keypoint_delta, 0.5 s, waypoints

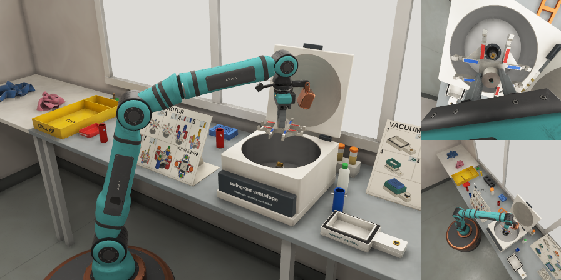R 243 653 1478, 0 100 0, -1 0 100, 35. Base. Camera 1773, -1 44 90, 100 3 0

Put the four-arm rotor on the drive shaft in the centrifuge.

R541556470488501511513501488 B500500500
